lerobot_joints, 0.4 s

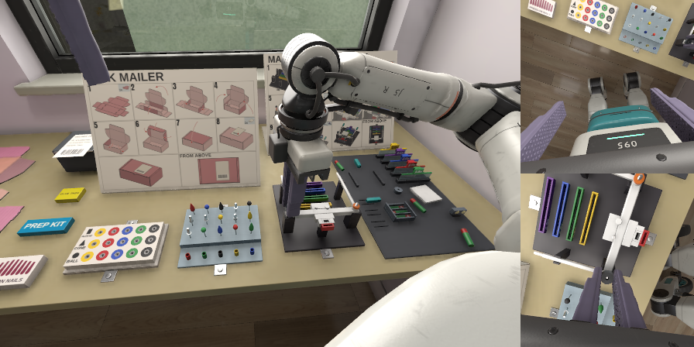R joints 87 63 -71 124 -82 104 -9, 362 -264 79, 0 0 -100, -94 34 0, 17. L joints 156 11 -104 76 -27 107 -114, 304 27 386, 0 0 -100, 0 -100 0, 128. Torso joints 222. Base. Head -33 40. Camera 141 -47 416, 64 -42 -64, -55 -84 0
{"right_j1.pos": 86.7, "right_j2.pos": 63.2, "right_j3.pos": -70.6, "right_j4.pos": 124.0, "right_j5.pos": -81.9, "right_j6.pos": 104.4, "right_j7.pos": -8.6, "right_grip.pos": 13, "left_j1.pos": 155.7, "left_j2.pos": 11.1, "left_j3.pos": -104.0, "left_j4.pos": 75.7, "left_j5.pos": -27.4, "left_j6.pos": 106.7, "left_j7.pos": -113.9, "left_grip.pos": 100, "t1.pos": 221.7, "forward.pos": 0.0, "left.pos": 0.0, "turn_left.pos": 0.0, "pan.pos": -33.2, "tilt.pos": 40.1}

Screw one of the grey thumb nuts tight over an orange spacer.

{"right_j1.pos": 86.8, "right_j2.pos": 63.0, "right_j3.pos": -70.7, "right_j4.pos": 124.0, "right_j5.pos": -81.9, "right_j6.pos": 104.3, "right_j7.pos": 10.6, "right_grip.pos": 0, "left_j1.pos": 155.7, "left_j2.pos": 11.1, "left_j3.pos": -104.0, "left_j4.pos": 75.7, "left_j5.pos": -27.5, "left_j6.pos": 106.7, "left_j7.pos": -113.9, "left_grip.pos": 100, "t1.pos": 221.6, "forward.pos": -0.1, "left.pos": 0.0, "turn_left.pos": 0.0, "pan.pos": -33.2, "tilt.pos": 40.0}
